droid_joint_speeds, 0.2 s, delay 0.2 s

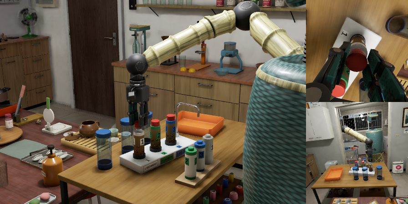R joints 120 16 59 98 118 67 -39, 714 73 1091, -1 0 -100, 95 30 -1, 34. Torso joints 711. Base. Camera -454 936 1616, 74 -60 -29, -63 -78 -1

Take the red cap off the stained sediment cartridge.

[0.01, -0.19, 0.06, 0.08, 0.01, -0.08, 0.26, 0.78, 0.000, 0.000, 0.000, 0.00]
